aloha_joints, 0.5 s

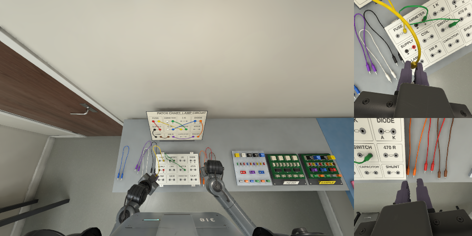R joints -31 19 -31 119 41 -94 -17, 164 -188 182, -17 -3 -99, 21 -98 0, 17. L joints -57 9 -18 130 5 -56 -29, 141 133 209, 24 -20 -95, -64 -77 0, 10. Torso joints 728. Base. Head 0 69. Camera 216 0 1015, 36 0 -93, 0 -100 0
[-0.995, 0.158, -0.310, 2.265, 0.088, -0.974, -0.501, 0.11, -0.536, 0.327, -0.548, 2.083, 0.715, -1.634, -0.293, 0.18, 0.728, 0.000, 0.000, 0.000, -0.001, 1.200]

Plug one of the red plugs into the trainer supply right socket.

[-0.927, 0.020, -0.510, 1.972, 0.208, -0.503, -0.539, 0.00, -0.379, 0.112, -0.273, 1.624, 0.666, -1.742, -0.452, 0.21, 0.728, 0.000, 0.000, 0.000, -0.001, 1.200]
